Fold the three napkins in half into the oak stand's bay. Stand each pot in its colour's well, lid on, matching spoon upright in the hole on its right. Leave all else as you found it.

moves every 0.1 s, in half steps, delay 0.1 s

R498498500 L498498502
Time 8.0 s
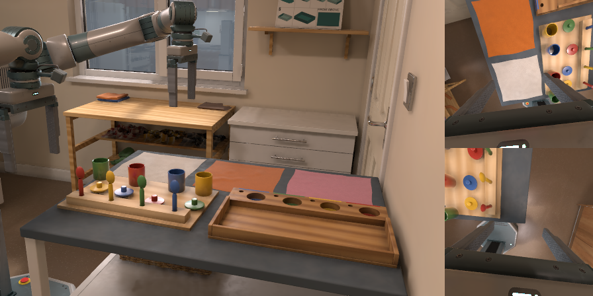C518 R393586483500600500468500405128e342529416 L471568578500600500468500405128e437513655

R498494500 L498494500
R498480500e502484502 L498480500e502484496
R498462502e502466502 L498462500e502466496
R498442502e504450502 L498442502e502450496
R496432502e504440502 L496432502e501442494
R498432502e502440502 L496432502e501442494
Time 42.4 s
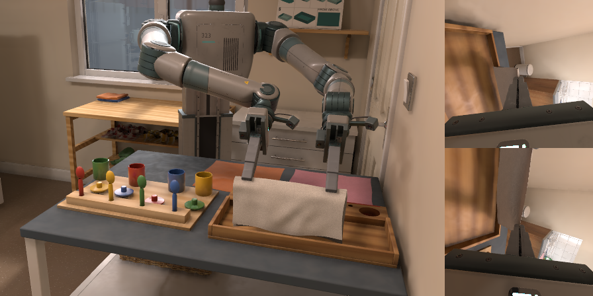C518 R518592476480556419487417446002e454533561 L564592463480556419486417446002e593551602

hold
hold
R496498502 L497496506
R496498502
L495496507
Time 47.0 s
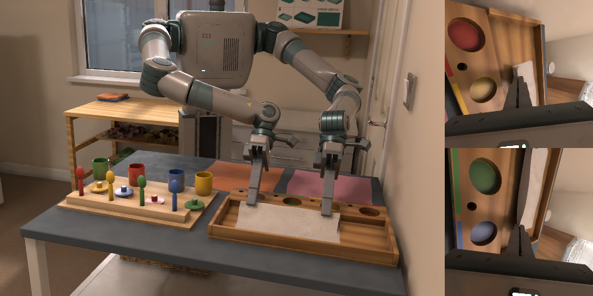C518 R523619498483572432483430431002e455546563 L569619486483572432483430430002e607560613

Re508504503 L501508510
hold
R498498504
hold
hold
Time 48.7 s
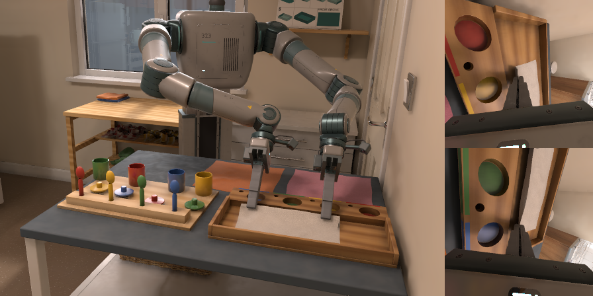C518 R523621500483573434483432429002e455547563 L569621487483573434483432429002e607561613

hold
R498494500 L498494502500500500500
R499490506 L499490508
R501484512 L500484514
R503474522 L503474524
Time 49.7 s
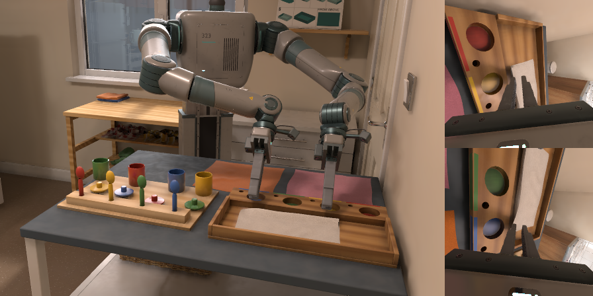C518 R525612506483573434483432429015e454542562 L571612493483573434483432429015e615558618

L499488510
hold
hold
hold
hold
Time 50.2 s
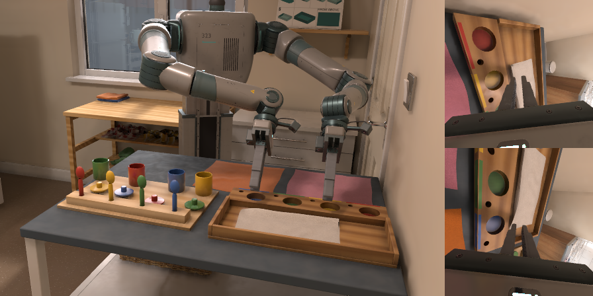C518 R525610508483573434483432429015e454540562 L571610495483573434483432429015e616558618

hold
R499492524506500497530 L497492527506500497530e508486499
R498486547514500496500 L496486551514500496500
R494482571519500494500 L495480573520500496500
R490480586523500493500 L490478586524500495500
R487482594527500493500 L487482594527500493500
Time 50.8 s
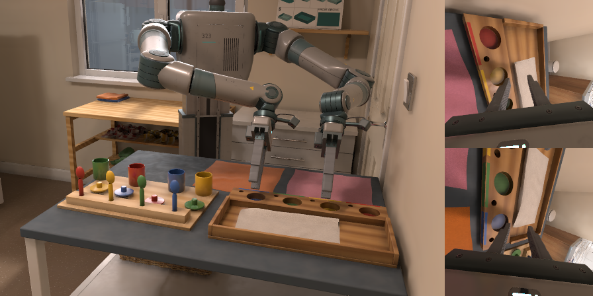C518 R525609514485577439482437425045e451539561 L571608502485577439482437425045e620554620

R484484599529502492500 L482486599529502492500e519468504
R478488601531502492500 L480488603531500492500
R474490606532500494500e461498497 L476488606533500492500
R468494606534500494500 L469494608533500492500
R463498609533500492500 L463496609533502492500
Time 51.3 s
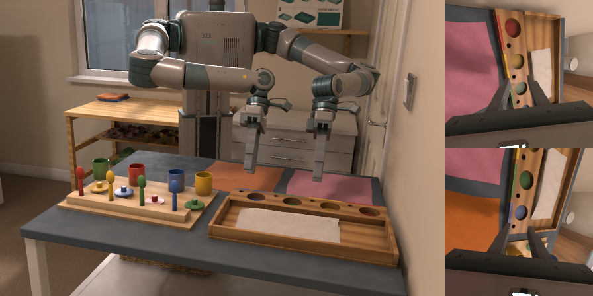C518 R522606533489588455479453414045e444539561 L568606521489588455479453414045e624549622

R454504608533500492500 L455502610535502492500
R449508611533500492500 L449508611535500492500e484490482
R442514608533500492500 L442512608535500492500e475492475
R436518606534502494500 L438516606533500492500e471496473
R435522600532502494500 L435520600531500492500e464502470
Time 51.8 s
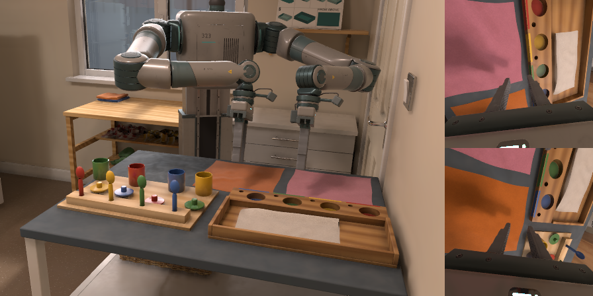C518 R513607554494597475477474406045e431543561 L559607542493597475477474406045e622547619

R437524594530500494500 L435524594529500492500
R436532588528500495500 L436532590527500493500
R435540582527500493500 L436540584527500493500
R442548571524500495500 L442548571521500493500
R451556558518500496500 L451556558518500496500
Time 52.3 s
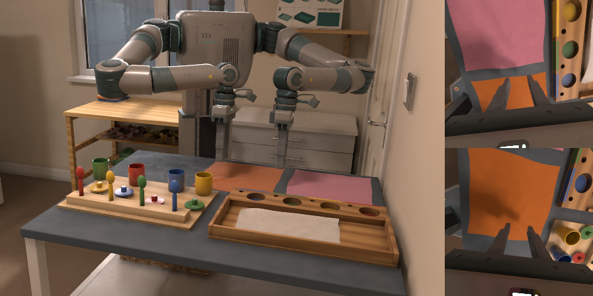C518 R501613571498600493476493403045e416550565 L547613559498600493476493403045e615550614

R467564540 L467562540
R481566524506500499500 L483566524
R493554513 L493552513
R499536506 L499538506
R500522504 L500522502
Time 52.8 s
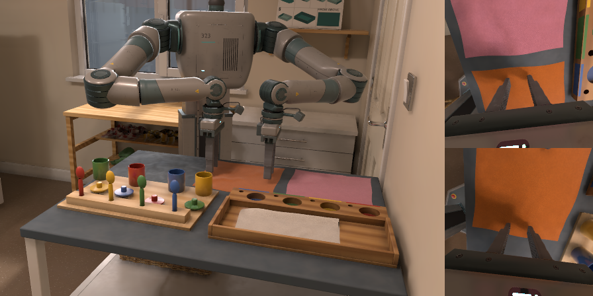C518 R495625577500600500476500403045e411558568 L541625565500600500476500403045e611557614

R500512502 L500512502
L500506502
hold
hold
R500506502500500500496 L500504502500500500496
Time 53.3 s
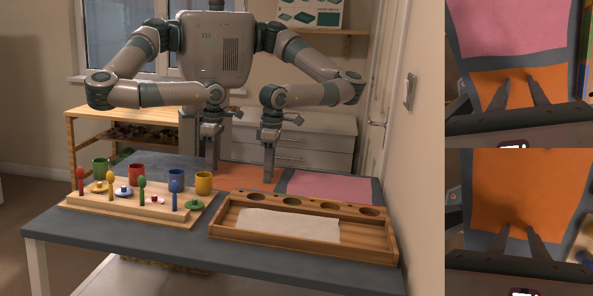C518 R495627577500600500476500403045e411558569 L541627565500600500476500403045e611558614

hold
R500504502500500500497 L500504502500500500497
hold
R498504502500500500497 L500504500500500500497
hold
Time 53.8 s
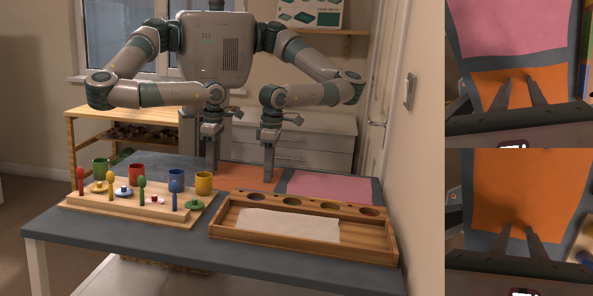C518 R495627578500600500476500403039e411558569 L541627565500600500476500403039e611558614

hold
L500504502
R500504502500500500495 L500504502500500502495
hold
hold
L500504502500500500500
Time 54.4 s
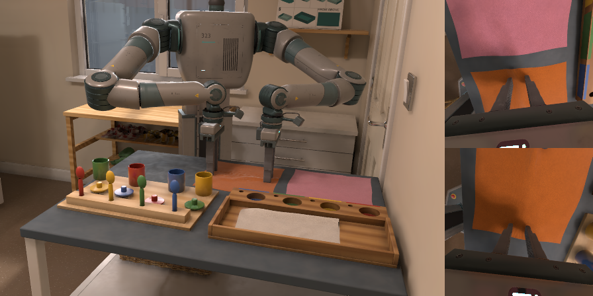C518 R495627578500600500476500403032e411558569 L541627565500600500476500403032e611558614

R498504500500500500495 L500504502500500500495
hold
R498504500500500500497
R498504500498500500495 L500504502500500500495
hold
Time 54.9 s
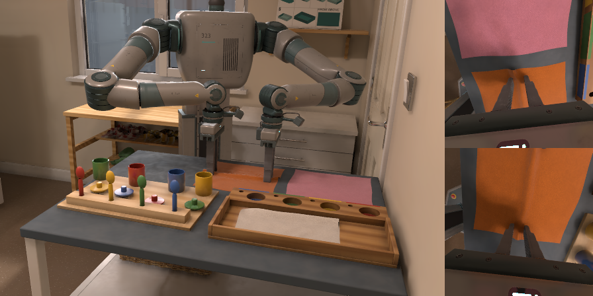C518 R495627577500600500476500403024e411558569 L541627565500600500476500403023e611558614

hold
R500506502500500500497
R500506502500500500495 L500504502500500500495
hold
R498504500500500500494 L500504504500500500494
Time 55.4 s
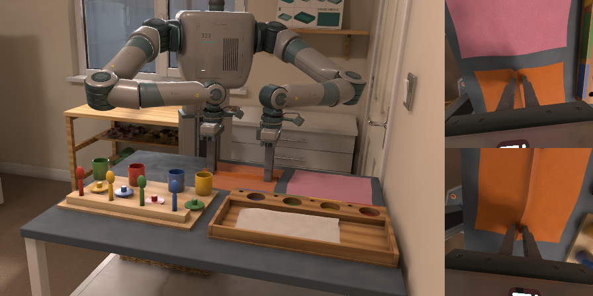C518 R495627578500600500476500403019e411558569 L541627565500600500476500403019e611558614

hold
R498506500500500500496 L500504504500500500496
hold
R498506502500500502497
hold
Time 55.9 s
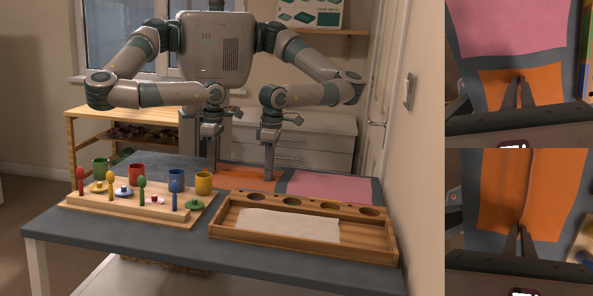C518 R495627577500600500476500403005e411558569 L541627565500600499476499403009e611558614

R498506502500500502505
hold
hold
R500498502 L500498502
hold
hold
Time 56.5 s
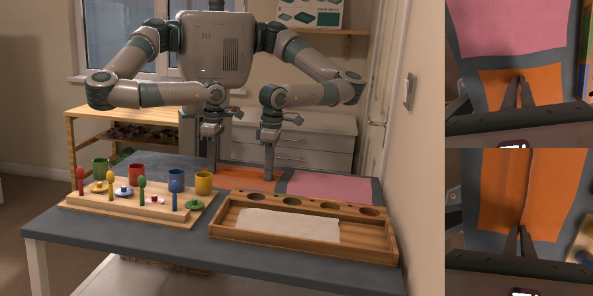C518 R495627577499600500476500403009e412558569 L541627565500600500476500403009e611558614

hold
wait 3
R500500502500500500497 L500500502500500500503
R500502502500500500495 L500502502500500500495
L500502502500500500495
hold
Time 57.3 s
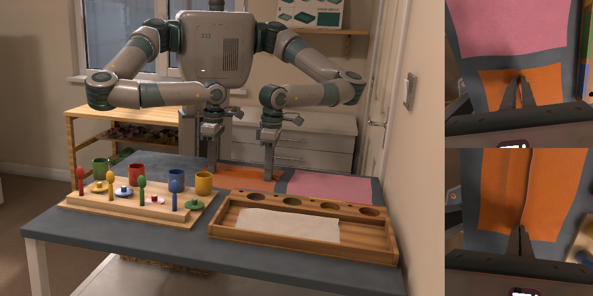C518 R495627577499600500476500403002e412558569 L541627565500600500476500403002e611558614

hold
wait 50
R500492502 L500492502
R500480502498500498500 L502480502
R500464502 L502464502
R498448502 L500448504
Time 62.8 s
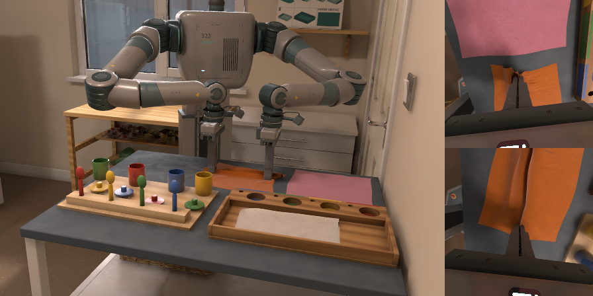C518 R496625577500600500476500403002e411557568 L541625565500600500476500403002e611557614

R498438502 L500438504
R498430502 L500430502
R498426504 L500426502
R500424502 L500424502
R498422504 L500422502
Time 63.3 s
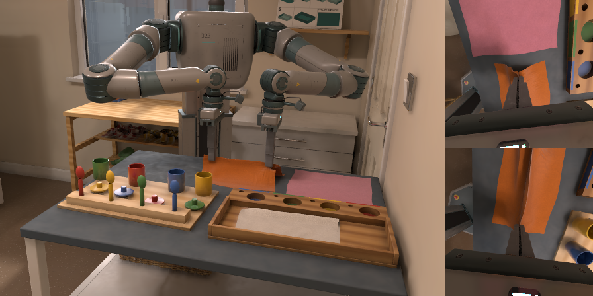C518 R495612577500600499476499403002e412550566 L541612565500600500476500403002e612551612

R500422502 L500422502e500454486
R498424504 L500424502
R500430502 L500430502
R498440504 L500438502
R500448502 L500448504
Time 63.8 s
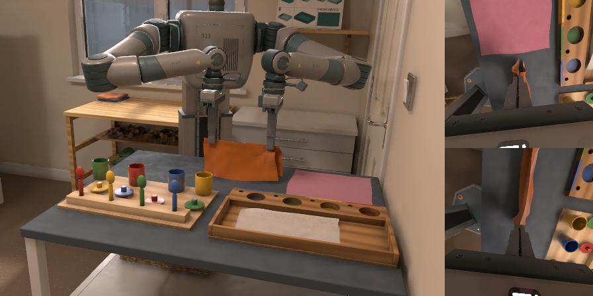C518 R495598577500600499476499403002e413542564 L541598565500600500476500403002e613543610

R498460502 L500458502
R500468502 L500468504
R498480502 L500480502
L500488502
hold
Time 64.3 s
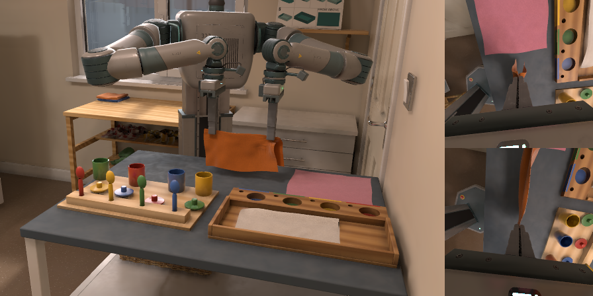C518 R495592577500600499476499403002e413539563 L541592565500600500476500403002e612540610

hold
hold
hold
hold
hold
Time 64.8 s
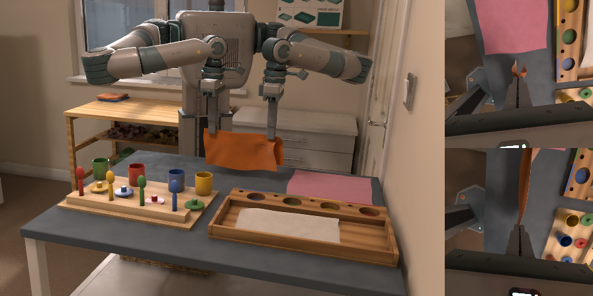C518 R495592577500600499476499403002e413539563 L541592565500600500476500403002e612539610

L502500502
hold
hold
hold
hold
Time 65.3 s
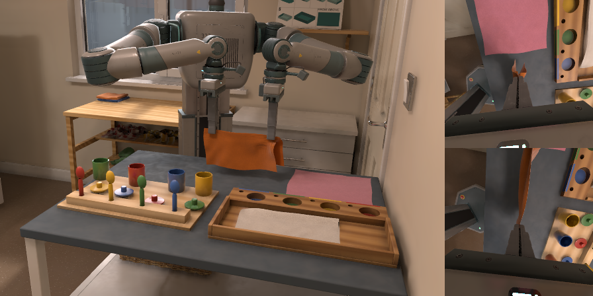C518 R495592577500600499476499403002e413539563 L541592565500600500476500403002e613540610

hold
hold
hold
hold
hold
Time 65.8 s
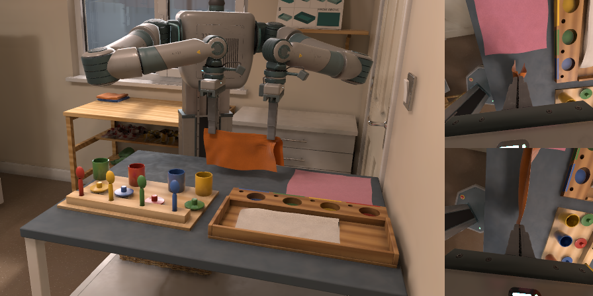C518 R495592577500600499476499403002e413539563 L541592565500600500476500403002e613540610

hold
hold
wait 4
R512490486494500503500e515470492 L514490486494500501500
R526482469488500503500e531448486 L526484469488500501500
R540476451482500504500e548440484 L540476451482500504500
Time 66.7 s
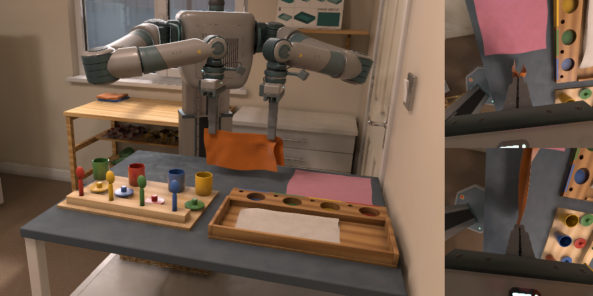C518 R497591575500600497476497403002e415536562 L543591564499600498476498403002e614539610

R545476442478500505500 L547476442478500505500
R549478434477500507500 L552478433476500505500
R550480428477500507500 L552482427474500505500
R551484421475500507500 L553484421474500505500
R554486415474500505500 L554486415474500505500
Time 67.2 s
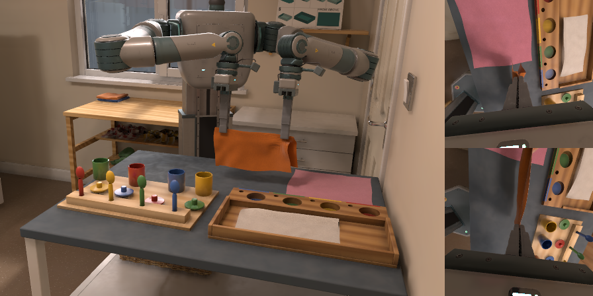C518 R506588563496598483476483404002e426528560 L552588550495598483476482405002e620538615

R556486409472500505500 L558488411472500505500
R555488405472500505500 L557488405472500505500e520504518
R553490401471500508500 L555490401470500506500e516506514
R548490398471500508500 L550490397470500506500e509508509
R542492394469500508500 L544492396470500506500e503514506
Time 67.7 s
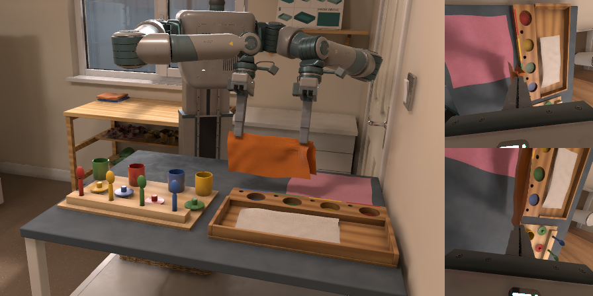C518 R517586544491594466477465409002e438525559 L563586532491594466477465409002e623538618

R535492391468500506500 L538494393469500508500e494516497
R529496390468500506500 L529496390469500508500
R522496385467500508500e543492503 L525498388467498508500e487518493
R518498383467500508500e541494503 L519500385466498506500e474528485
R512498382465500508500e539498503 L514500383466498506500e468530482
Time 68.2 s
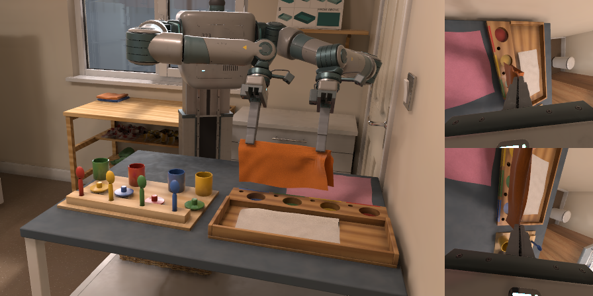C518 R523586522487585448479447418002e447523559 L569586510486585448480447418002e622541617

R506500384467500508500 L506500384466500506500
R498502385467500508500 L499502387467500508500
R489504391469500508500e519526504 L491504392469500508500
R481504395470500506500 L481504395470500506500
R476506400472500505500 L476506402472498505500
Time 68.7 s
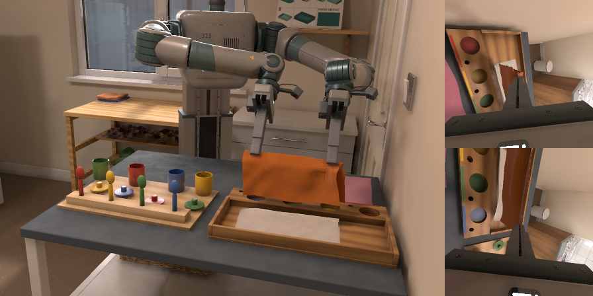C518 R524586500483571432482430431002e452524560 L570587488482572432483430431002e614547613

R473510405474498505500 L473508407474498505500
R473512409476498505500 L473512411476498505500
R474514415478500505500 L474514415478500505500
R476514420480500504500 L477514422480500504500
R478514430484500504500 L478512430482500504500
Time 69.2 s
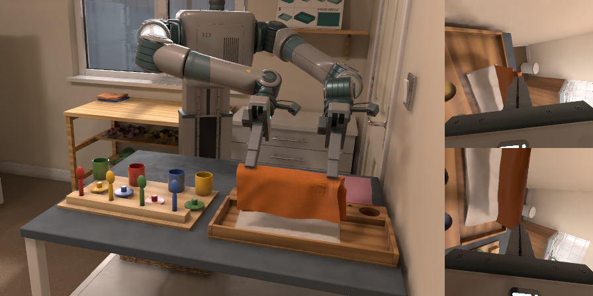C518 R519589482481560422485420442002e453529560 L565589470480560423485420442002e600551605

R484510450488500503500 L484508454
L491502475492498501500
hold
hold
hold
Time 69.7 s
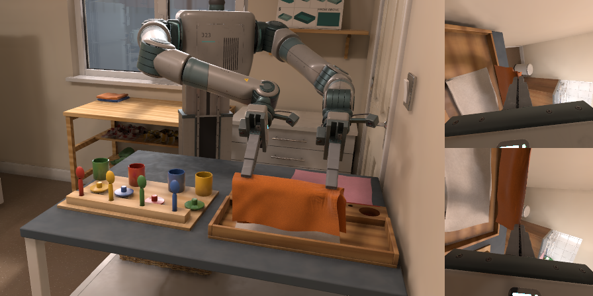C518 R518590476480556420486417446002e454531561 L564590464480556420486417446002e593551602

hold
hold
hold
L497496504
hold
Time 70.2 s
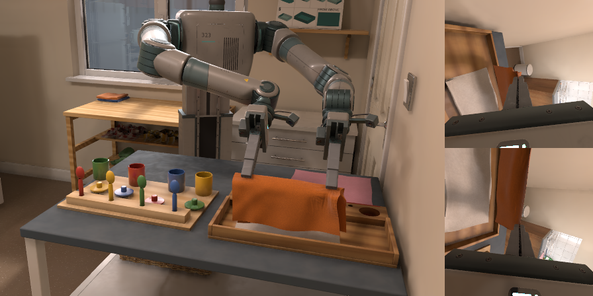C518 R517590476480556420486417446002e454531561 L564591464480556419487417446002e593552602

L497496506
hold
hold
hold
hold
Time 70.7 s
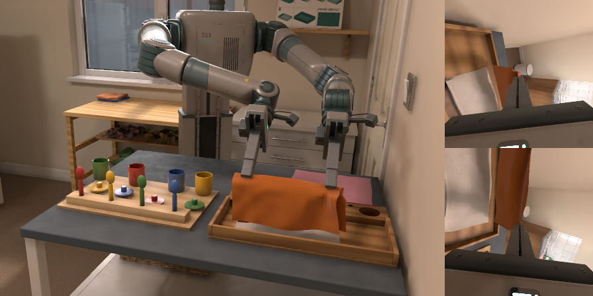C518 R517590476480556420486417446002e454531561 L563590464480556419487417446002e593552603

hold
hold
hold
hold
hold
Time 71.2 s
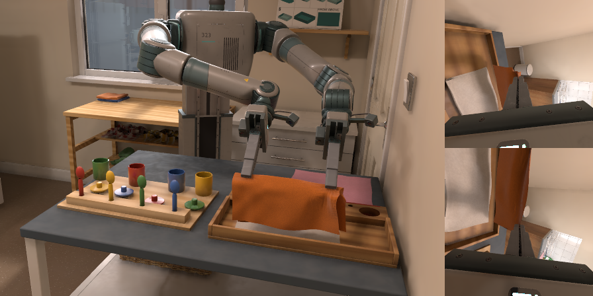C518 R517590476480556420486417446002e454531561 L563590464480556419487417446002e594552603

hold
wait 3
R498506504 L499506506
R499516506 L499514508
R499526510502500500500 L499524512502500500500
R501530512 L502528514e498506496
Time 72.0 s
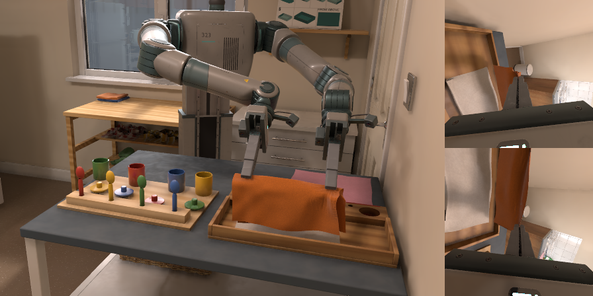C518 R517592476480556420486417446002e454532561 L563592464480556419486417446002e594553603

R502532516504500498500e508516503 L502530518504500498500e500508502
R504532520504500498500 L505530522506500497500
R505530526506500497500 L503530526
R506530530508500499500 L504530530508500499500
R506530534508500499500 L506532534508500499500
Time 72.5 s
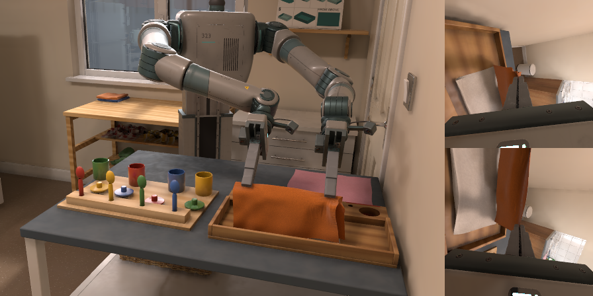C518 R518597479481558421485418444002e454534561 L564597467480558421486419444002e595554604

R506530534508500499500 L506530536508500497500
R506532536508500497500 L506530537510500497500
R506532536510500497500 L506530537510500497500
R506532536510500497500 L506530537510500499500
R506530536510500499500 L508532537510500499500
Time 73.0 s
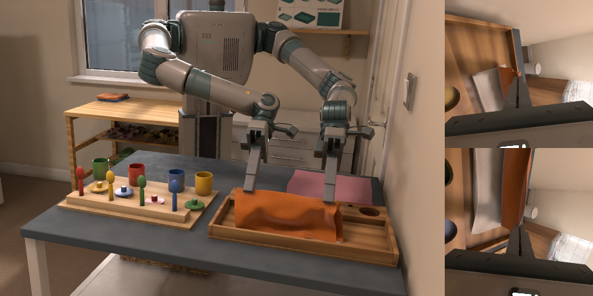C518 R520605485481563425484422439002e454538562 L566605473481563425485422439002e600558608

R506530536510500499500 L506530537510500497500
R508530537510500499500 L506530537508500497500
R506530536508500497500 L506528537508500497500
R506528536508500497500 L508530535508500499500
R506528534508500497500 L506528534508500499500
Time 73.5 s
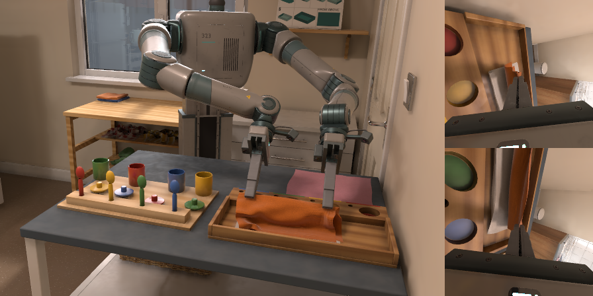C518 R521611492482568429483426434002e454541562 L567611480482568428484426434002e604560611

R506526532508500497500e508512503 L506528532508500497500e507504507
R505528528508500499500 L506526530508500497500
R505526526506500499500 L505526528508500497500
R505526524506500499500 L503524524
R503524522506500497500 L503522522506500499500
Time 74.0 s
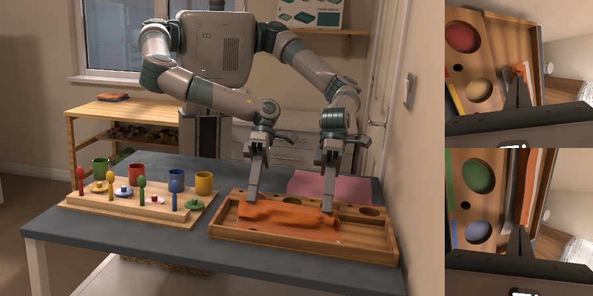C518 R523616497483571432483430431002e455543563 L569616485483571432483430431002e606561613

L502516516
hold
hold
L498498502
hold
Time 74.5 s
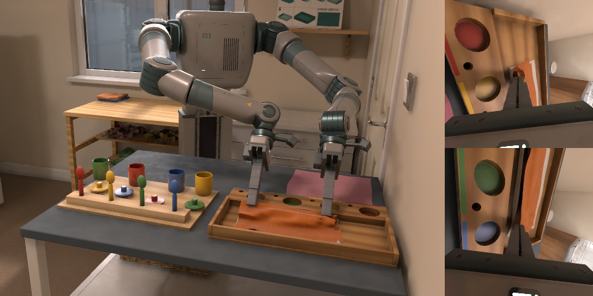C518 R523619499484573433482432429002e455545563 L569619487483573434483432429002e607563614

R498498502
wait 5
R498486498498500502500 L498484496498500500500
R497472492494500503500 L495472493494500501500
R494460487492500503500 L494458487492500501500
R494452485490500501500 L494452485490500501500
R492448481488500501500 L494448481488500501500
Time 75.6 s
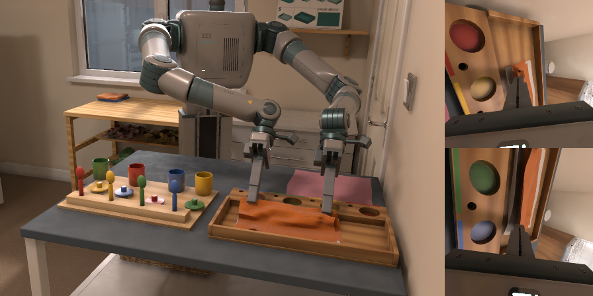C518 R523616498483571432483430431002e455543563 L569616486483571432483430431002e607562613

R491446477488500503500 L491446477488500503500
R490446471488500503500 L491444473488500503500
R490444467488500503500e505472495 L488444469488500503500e486480482
R488446463488502503500e504474498 L488444465486500504500
R487446461488502503500e504472498 L487444461486500502500
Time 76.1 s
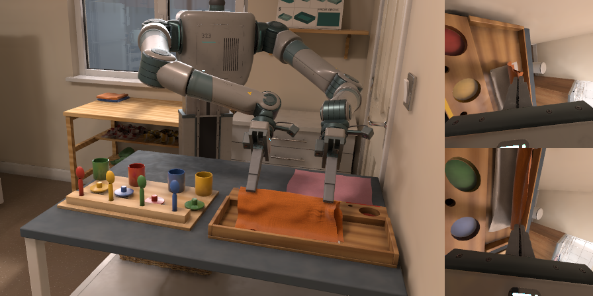C518 R522605492482565426484424437002e454538561 L567605480481565426484424437002e606559611

R487444459488500503500 L487446461488500501500
R487446459488500501500 L487444459488500501500
R487448457488500501500 L489448459490500501500
R487454457490500501500 L487454457490500503500
R487468455492500503500 L487466455
